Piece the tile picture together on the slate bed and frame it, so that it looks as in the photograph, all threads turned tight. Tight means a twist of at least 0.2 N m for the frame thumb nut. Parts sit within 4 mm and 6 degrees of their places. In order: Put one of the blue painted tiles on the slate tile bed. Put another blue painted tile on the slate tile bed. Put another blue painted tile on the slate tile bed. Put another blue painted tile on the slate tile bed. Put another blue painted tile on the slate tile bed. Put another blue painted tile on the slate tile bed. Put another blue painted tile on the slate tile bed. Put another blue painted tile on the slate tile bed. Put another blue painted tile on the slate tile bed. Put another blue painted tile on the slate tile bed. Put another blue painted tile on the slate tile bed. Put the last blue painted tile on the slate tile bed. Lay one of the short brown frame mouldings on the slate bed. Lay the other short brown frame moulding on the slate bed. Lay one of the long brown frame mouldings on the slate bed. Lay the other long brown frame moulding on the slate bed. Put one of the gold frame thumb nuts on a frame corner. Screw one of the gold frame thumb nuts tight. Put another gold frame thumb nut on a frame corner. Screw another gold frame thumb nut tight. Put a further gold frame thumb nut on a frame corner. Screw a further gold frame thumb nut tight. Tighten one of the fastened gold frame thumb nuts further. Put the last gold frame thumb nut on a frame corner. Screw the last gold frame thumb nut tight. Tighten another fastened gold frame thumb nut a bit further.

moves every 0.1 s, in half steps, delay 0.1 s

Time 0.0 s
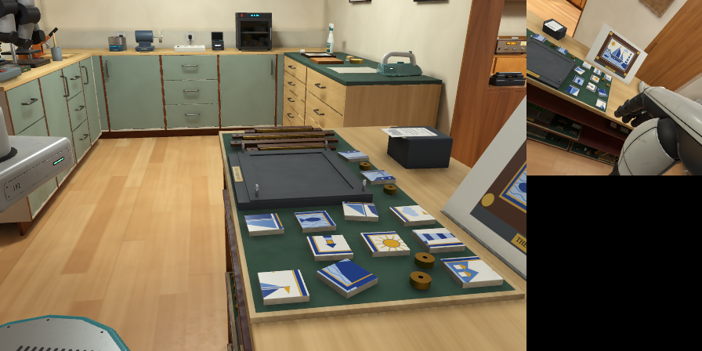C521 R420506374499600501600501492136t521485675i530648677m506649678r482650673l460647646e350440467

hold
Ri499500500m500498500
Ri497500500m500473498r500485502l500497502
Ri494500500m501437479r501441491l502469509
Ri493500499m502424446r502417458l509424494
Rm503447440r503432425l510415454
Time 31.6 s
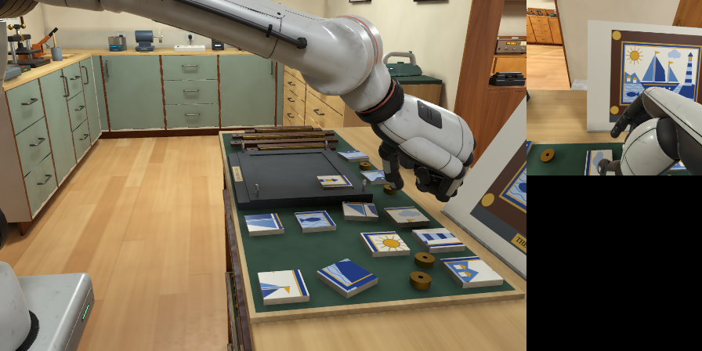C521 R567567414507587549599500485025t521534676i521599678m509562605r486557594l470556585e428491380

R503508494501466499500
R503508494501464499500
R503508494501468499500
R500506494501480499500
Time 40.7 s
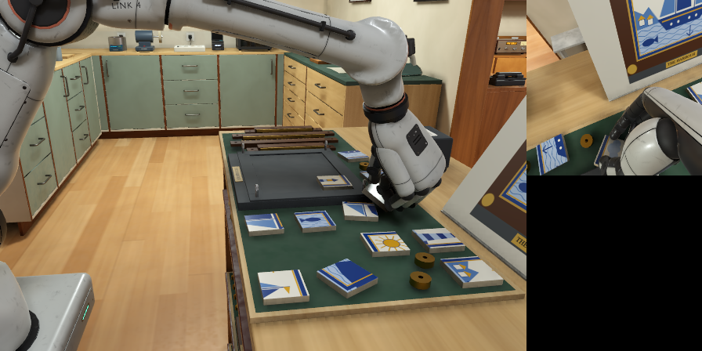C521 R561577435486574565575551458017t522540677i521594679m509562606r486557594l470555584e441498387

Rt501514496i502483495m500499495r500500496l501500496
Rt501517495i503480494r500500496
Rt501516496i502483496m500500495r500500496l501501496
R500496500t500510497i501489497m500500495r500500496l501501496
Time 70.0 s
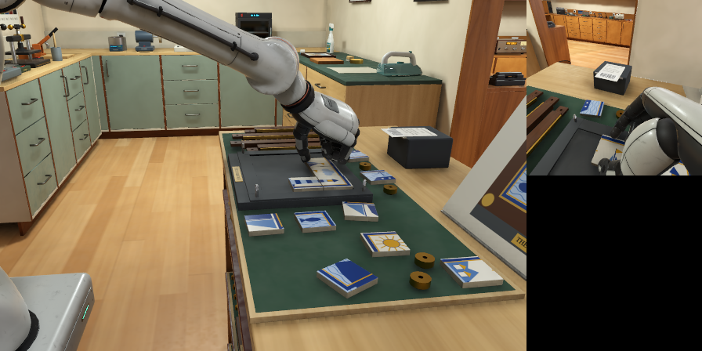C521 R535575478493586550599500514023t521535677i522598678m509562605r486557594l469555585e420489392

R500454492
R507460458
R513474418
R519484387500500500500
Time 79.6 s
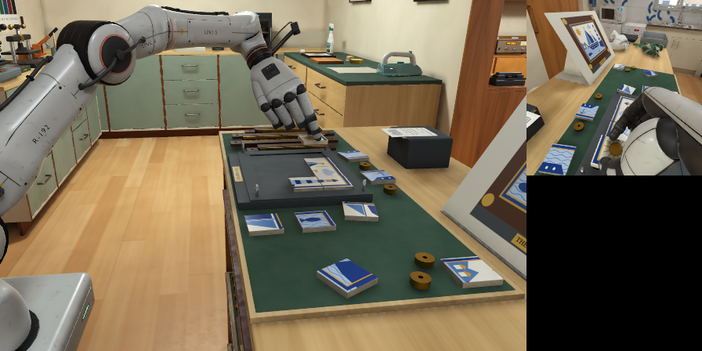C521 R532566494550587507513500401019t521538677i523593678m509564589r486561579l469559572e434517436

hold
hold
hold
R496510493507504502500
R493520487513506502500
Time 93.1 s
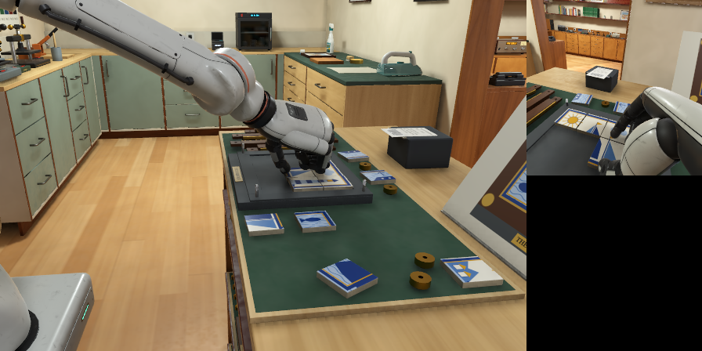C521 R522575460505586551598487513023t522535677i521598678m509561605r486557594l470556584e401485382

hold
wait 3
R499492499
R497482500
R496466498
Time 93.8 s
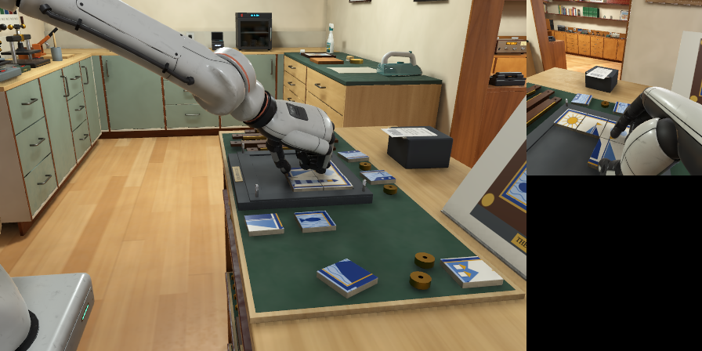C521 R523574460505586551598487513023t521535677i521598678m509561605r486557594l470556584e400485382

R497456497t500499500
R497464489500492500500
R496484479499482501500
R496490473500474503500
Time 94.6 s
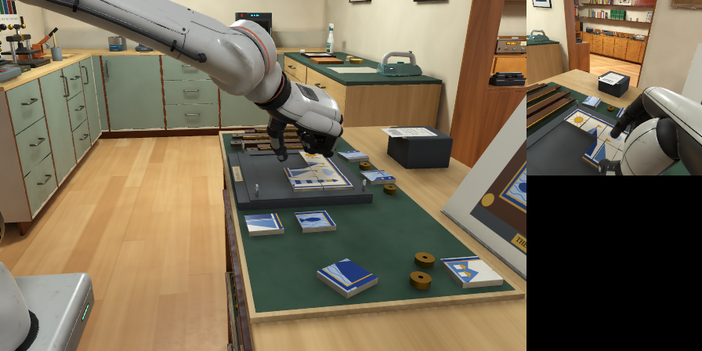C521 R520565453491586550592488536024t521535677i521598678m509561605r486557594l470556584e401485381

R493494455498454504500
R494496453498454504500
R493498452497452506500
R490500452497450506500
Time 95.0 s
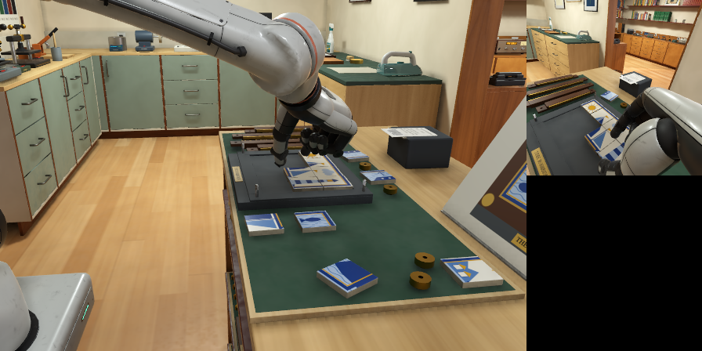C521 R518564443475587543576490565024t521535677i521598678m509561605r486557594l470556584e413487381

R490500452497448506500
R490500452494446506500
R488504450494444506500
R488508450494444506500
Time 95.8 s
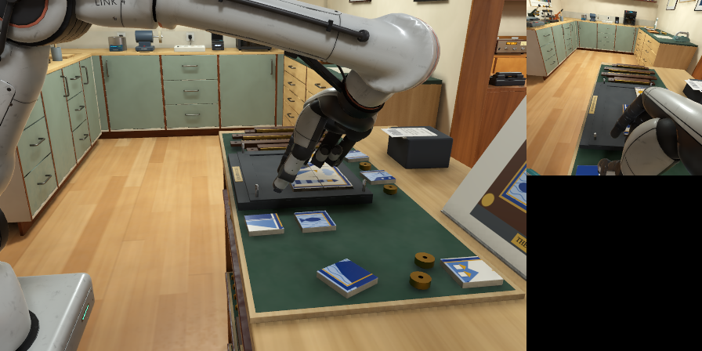C521 R512566420451587506508497600024t521535677i521598678m509561605r486557594l470556584e442498380

R489516474496468504500
R495510486497482503500
hold
hold
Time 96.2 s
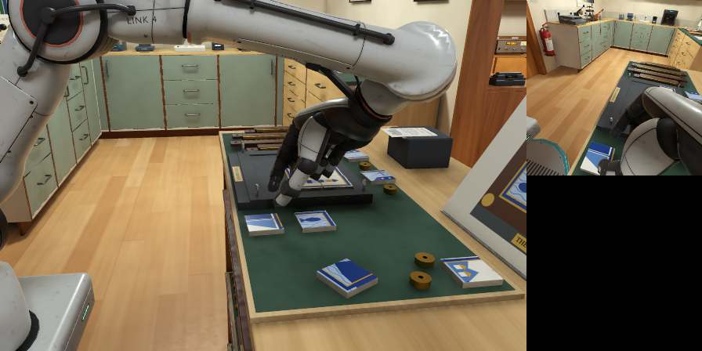C521 R510569414451587493485499599024t521535677i521598678m509561605r486557594l470556584e448502382

hold
hold
hold
R496500501
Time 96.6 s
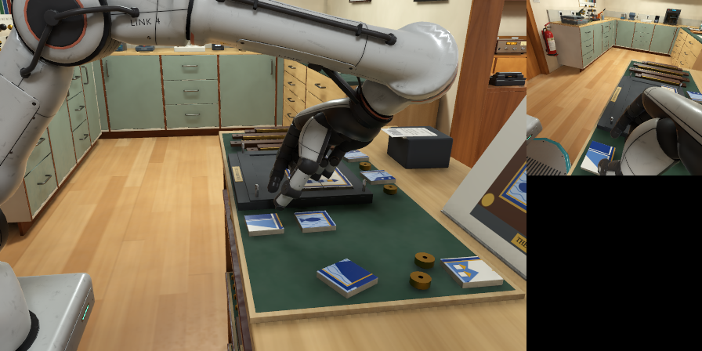C521 R510570414451587492484500599024t521535677i521598678m509561605r486557594l470556584e449503382

hold
hold
hold
R489514494500498500500
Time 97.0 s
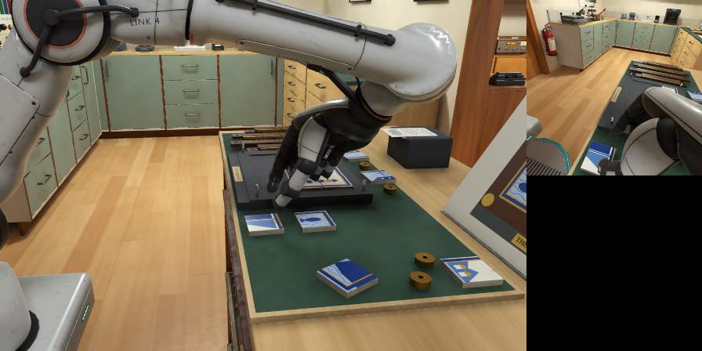C521 R510570414451587492484500599024t521535677i521598678m509561605r486557594l470556584e449503382

R478530491
R475536491500498500500
R478532494
R485524495
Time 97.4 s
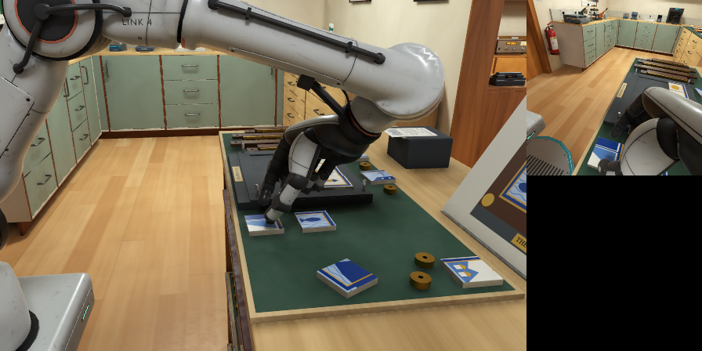C521 R505577412450586491483500598024t521535677i521598678m509561605r486557594l470556584e446501382

R489516497
hold
hold
hold
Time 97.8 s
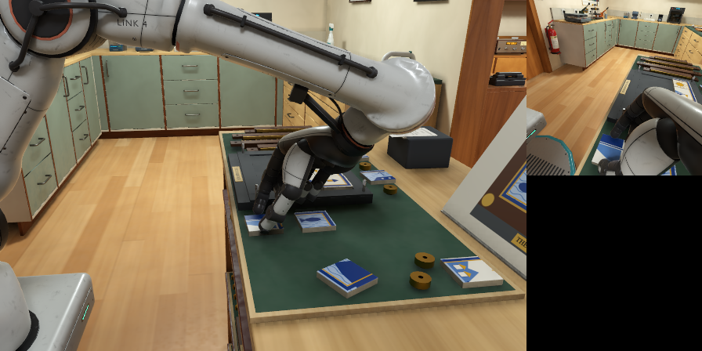C521 R504579412451587491483500598024t521535677i521598678m509561605r486557594l470556584e446500382

Rt500505500i500495500
hold
Rt500505500i500495500
Rt500504500i500499500
Rt500504500
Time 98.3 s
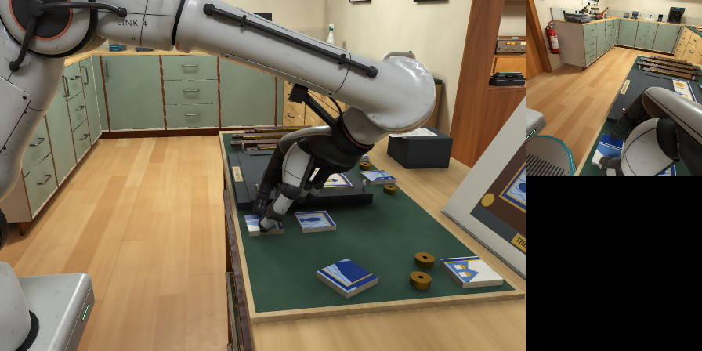C521 R504579412451587491483500598017t521539677i522595678m509561605r486557594l470556584e446500382

Rt500508498i501489497m500500498r500500498l500500499
Rt501516495i502480494m500500495r500500496l500500496
Rt502522493i503475492r500500496l501501496
Rt502520494i503479494m500500495r500500496l501501496
Rt501512497i502486497m500500496r500500496l501501497
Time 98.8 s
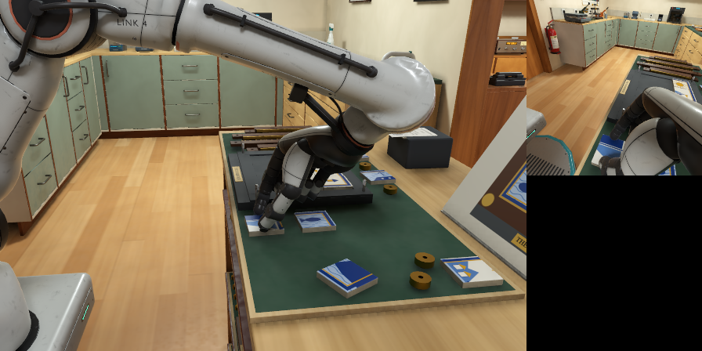C521 R504579412451587491483500598017t521539677i521594678m509562601r486557590l470557580e446500382

R499494499t501511497i502487497m500500496r500500496l501501497
R499488499m500500496r500501496l500501497
R499478499m500500496r500501496l500501497
R497464500i501488497m500500496r500501496l500501497
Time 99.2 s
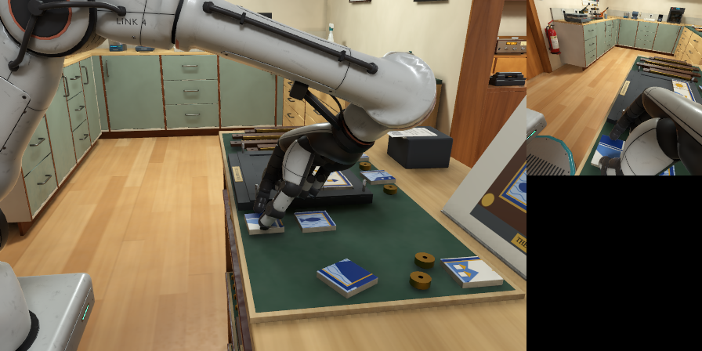C521 R504577412451587491483500598018t521539677i522594678m509562594r486558584l470558576e445500382

R497448500m500500496r500501496l500501497
R499438499
R499448499t501513497i502487497m500502498r499502498
Rt501515496i502484496m500502498
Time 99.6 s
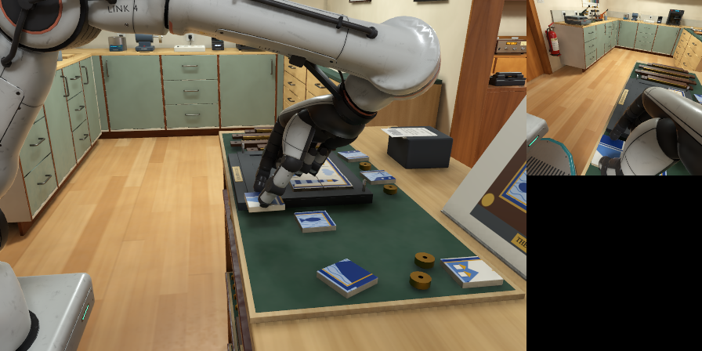C521 R504566412451587492483500599018t521539677i521594678m509562590r486559581l469559573e443499381

R497496500t502518496i503482495r499502499
Rt502520495i503480494
Rt502522494i504478493r500501499
R501496504499508501500t502524493i503476492
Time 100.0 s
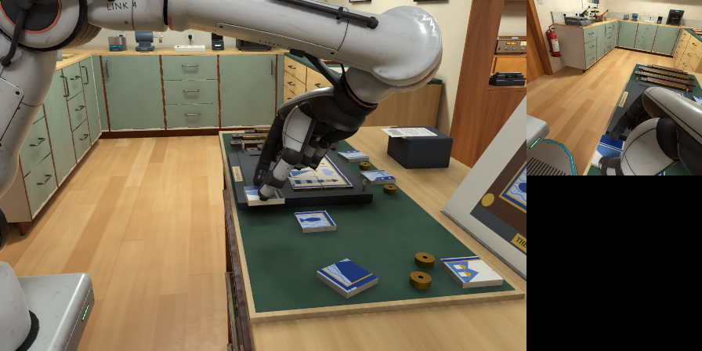C521 R504565412451587491483500598018t522539677i522594678m509564589r485561580l469559573e443499381

R504494513500524500500t502523494i503477493
R507490521500538500500
R506486527501548499500
R508488531501554499500t502522494i503479494
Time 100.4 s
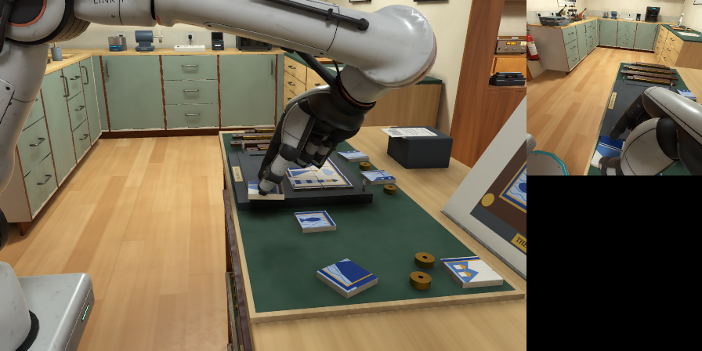C521 R505564416449586501503501600018t521539677i522593678m509564589r486561580l469559572e440497381

R506488533501558499500
R505488534502560496500t502520494i503480494
R505488537502564496500
R505492537502564496500i502481494
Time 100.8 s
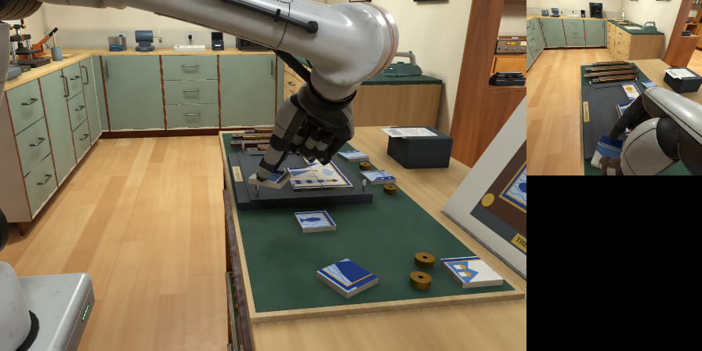C521 R507562426454586524549502587018t522539677i522593678m509564589r486561580l469559572e423489380

R505494537502562496500
R503494535500560494500i502480494
R502494534499558496500
R502496531500554497500
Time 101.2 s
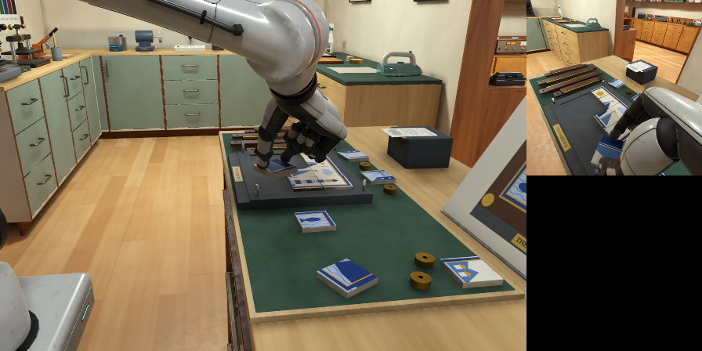C521 R509562434467586539578502562018t522539677i521593678m509564589r486561580l469559572e409486380

R502496528502548496500
R501496527500544497500
R498496524500538497500
R500498523500534497500
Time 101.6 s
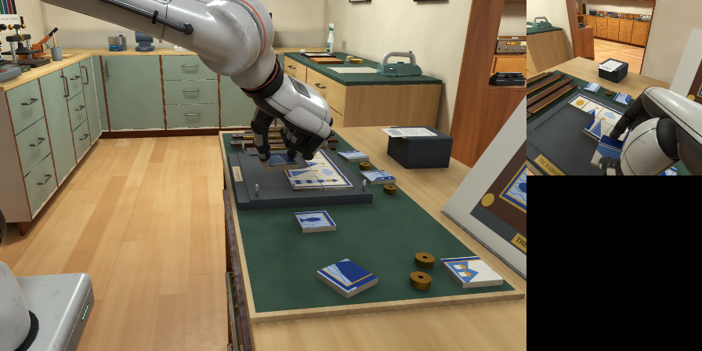C521 R511562441482586547595502532018t522539677i521593678m509564589r486561580l469559572e394485380

R500498520499530499500
R501498518499526499500
R501498516500524497500
R500498514500522497500
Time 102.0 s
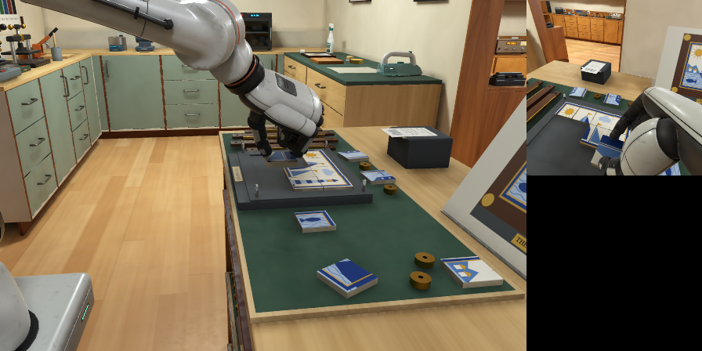C521 R512562445493587550599501511018t522539677i521593678m509564589r486561580l469559572e388486377

R500496514499520499500
R500498514500520500500
R500500511500518500500
R500500511500518500500
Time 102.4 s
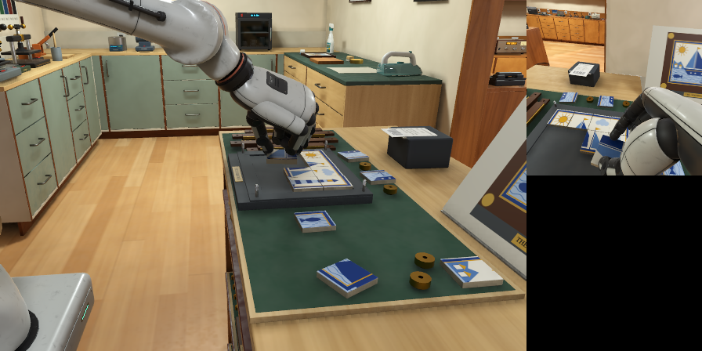C521 R513562448501587550600501496018t522539677i521593678m509564589r486561580l469559572e385486376

R500498511500518500500
R500498514500518500500
R501498513500516500500
R501498513500518500500
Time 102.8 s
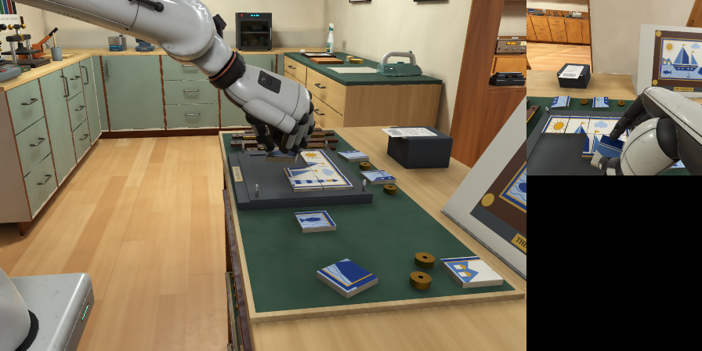C521 R513562451508587549598500482018t522539677i521593678m509564589r486561580l469559572e385486374

R501498513500518500500
R498498516500520500500
R500500517501522501500
R500500520500526500500
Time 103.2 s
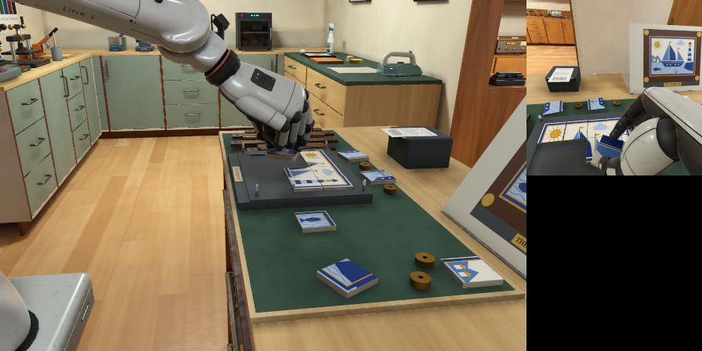C521 R514562455516587547594501466018t522539677i521593678m509564589r486561580l469559572e388486374

R502500523499532501500
R504500530500538500500
R503504535500544500500
R503504541500550500500
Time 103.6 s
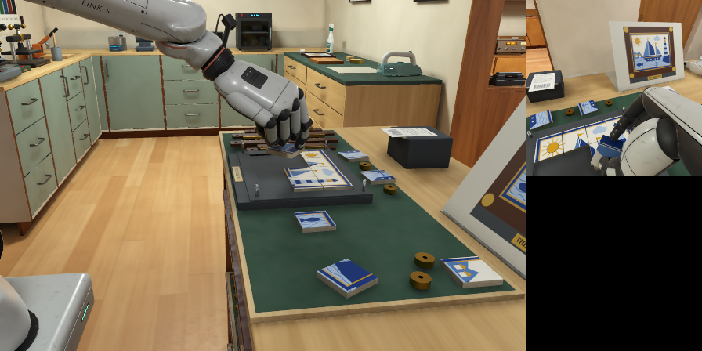C521 R515562460527587542584500445018t522539677i521593678m509564589r486561580l469559572e393485377

R505506543499554501500
R505508543500554503500
R506510544500552503500
R506512541500552503500
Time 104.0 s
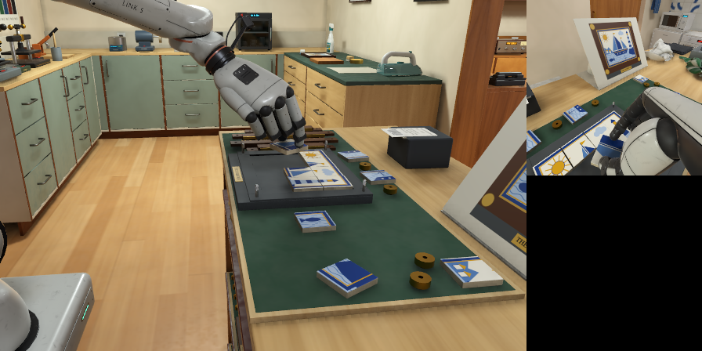C521 R517562468542587528555500417018t522539677i521593678m509564589r486561580l469559572e406487393

R506514541499552501500
R505512540500548500500
R505510531501540501500
R502508520501526501500
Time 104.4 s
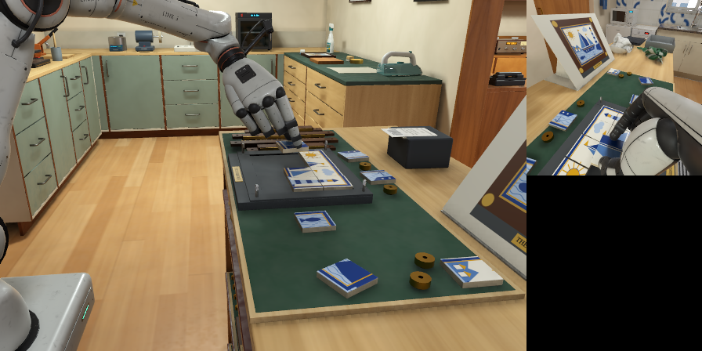C521 R519564476549586510521499402018t522539677i521593678m509564589r486561580l469559572e419495414

hold
hold
hold
R499498499
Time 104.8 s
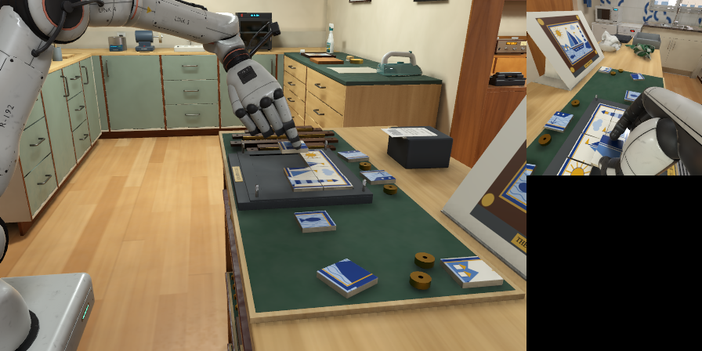C521 R520565478549587506513500401018t522539677i521593678m509564589r486561580l469559572e423500420

R499506496
R497520494500496500500
R496528493500494500500
R497528494
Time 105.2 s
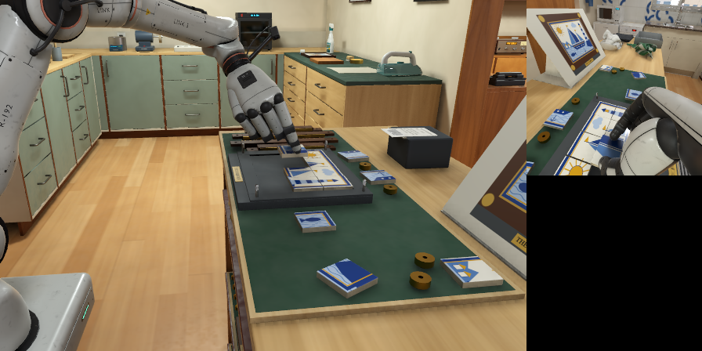C521 R520569477549587507515500401018t522539677i521593678m509564589r486561580l469559572e422499419

R497524497
R499520499
R501514499
R504510499
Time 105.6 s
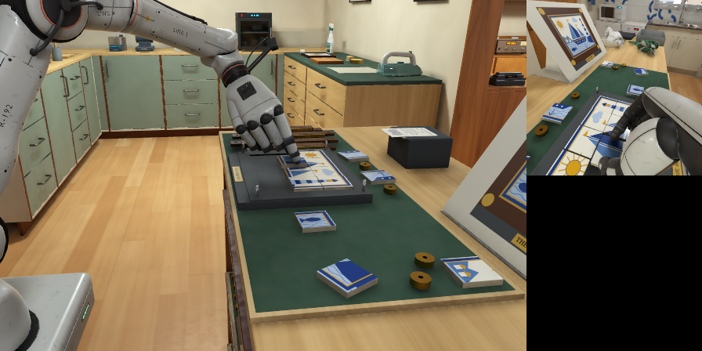C521 R520574477549587508516500401018t522539677i521593678m509564589r486561580l469559572e422499420

R503504497t501519495i503482495m500500501r500500501l500500501
Rt501510497i502490497m500501505r500498505l501497503
Rt500501499i501500499m500499512r500497512l501499506
R499498499t500497500i500504500m500499509r500498507l501498507
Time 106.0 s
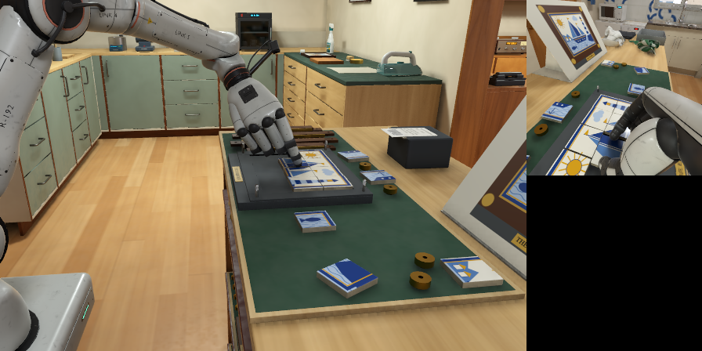C521 R520575477549587508516500401019t522539676i522594678m509563594r486558586l469557576e423500420

Rm500499506
Rm499500503r500500503
R496496501493500498500m499500503r500500503l500500502
R491492505477500497500m500500503r500500503l500500502
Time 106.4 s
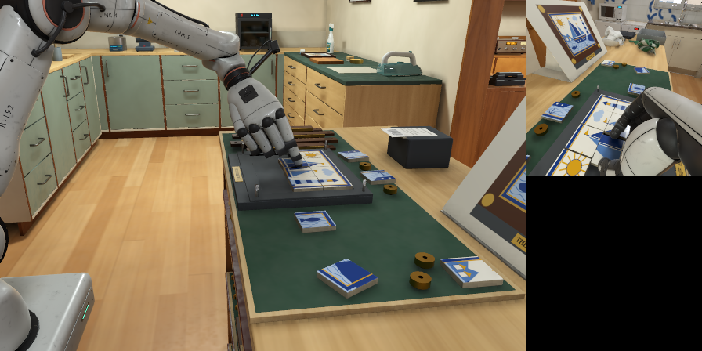C521 R520575477549587507516499401022t522536677i522598678m509562601r486558591l469556581e423500420

R491492503476500495500m500500503r500499502l500500502
R496498493486500497500m500500503r500499502l501500502
R500498483
R502498484l501499501
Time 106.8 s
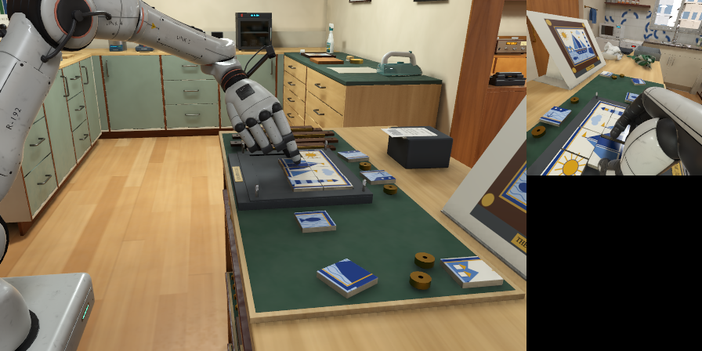C521 R519574476551586496516486402023t522535677i522598678m509562605r486557594l470556584e424502424

Rm500500501l500499501
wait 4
R500498497
hold
hold
hold
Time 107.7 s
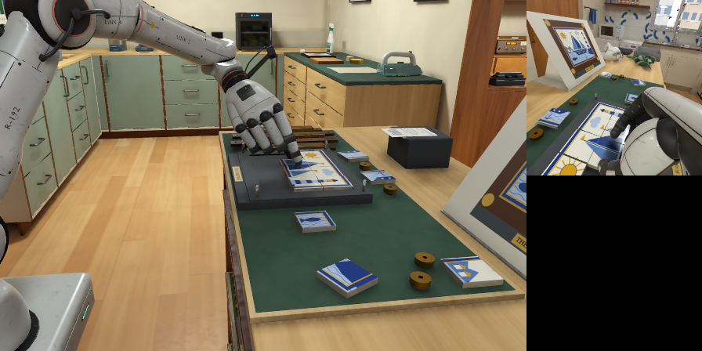C521 R520574475551586496516486402023t522535677i522598678m509562605r486557594l469555585e424502424

R499490499
R499482499t499501500
R497466500
R500456494t500499500
R516462465
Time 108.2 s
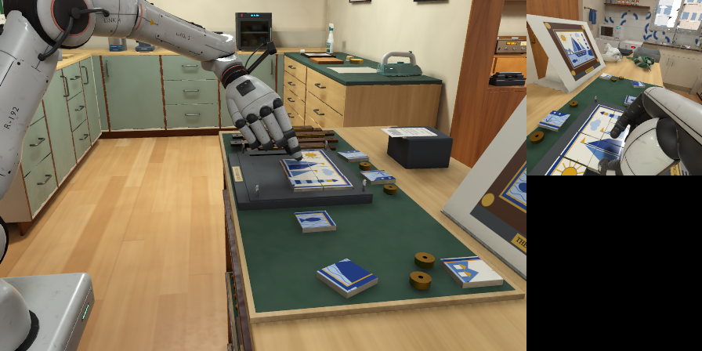C521 R519569475551586496516486402022t521536677i522598678m509562605r486557594l469555585e423501423

R534476431503502500500
R547484405506502500500
R553484391
R555488384503500500500
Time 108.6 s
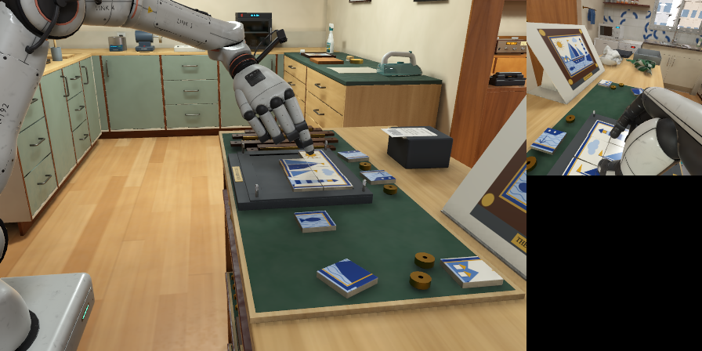C521 R526565463551586498515488402024t521535677i522598678m509562605r486557594l469555585e423497415

R556490382506502500500
R555492384
R556496382503502500500
R556498382503502500500
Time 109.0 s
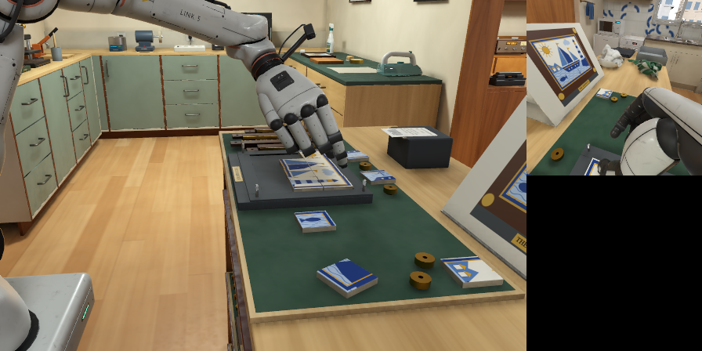C521 R540563435550587501515492401024t521535677i522598678m509562605r486557594l469555585e421491400

R555496381504502499500
R555496381504502499500
R555500384503502500500
R556506382503502500500
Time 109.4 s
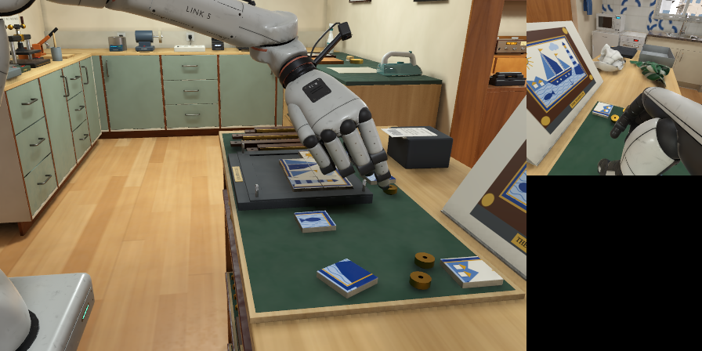C521 R550563413549587504515496401024t521535677i522598678m509562605r486557594l469555585e421490394

R556512382503502497500
R552518389503502497500
R546522401501502499500
R537520423501502499500
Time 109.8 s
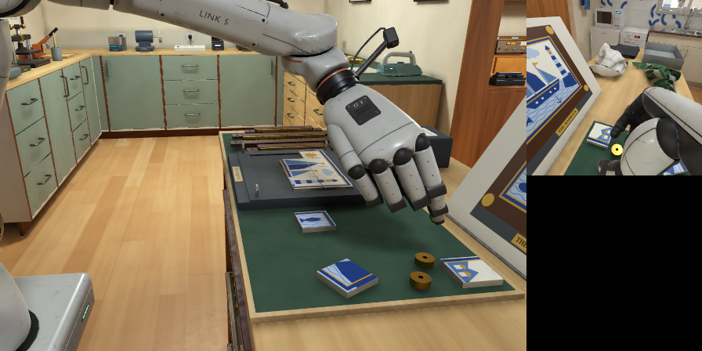C521 R562566389549587506514499401024t521535677i522598678m509562605r486557594l469555585e425491388

R525514445
R512506472
hold
hold
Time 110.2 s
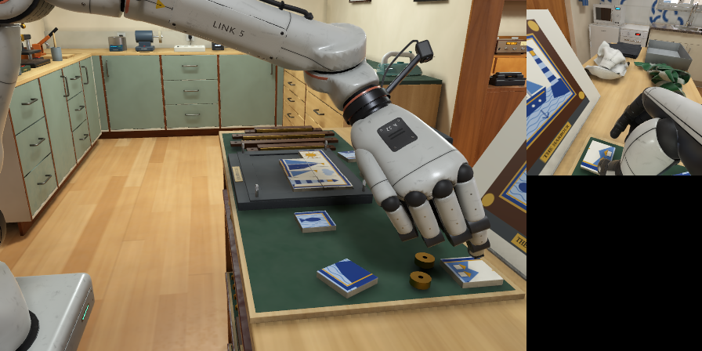C521 R568570376549587507514500401024t521535677i522598678m509562605r486557594l469555585e429492386

hold
hold
hold
R499498501
hold
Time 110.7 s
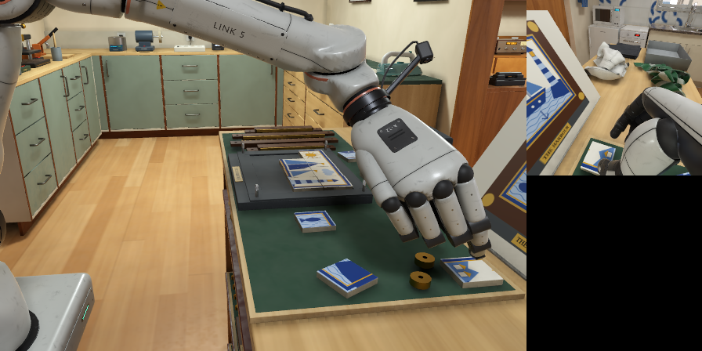C521 R569570377549587506513500401024t521535677i522598678m509562605r486557594l469555585e429492386

hold
hold
R507514502
R518532502500498500500
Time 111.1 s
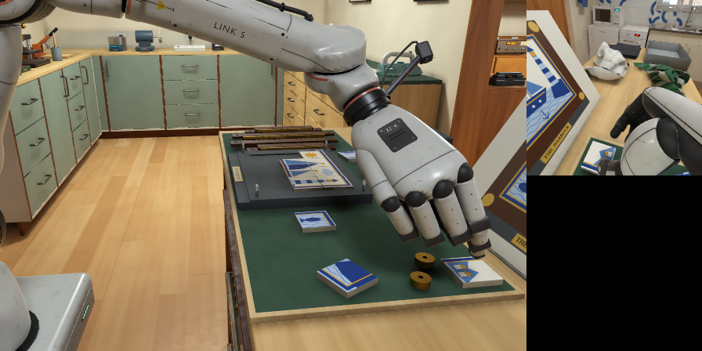C521 R569570377550587506513500401024t521535677i522598678m509562605r486557594l469555585e430492386

R523540503
R521536502
R516526502
R508514500
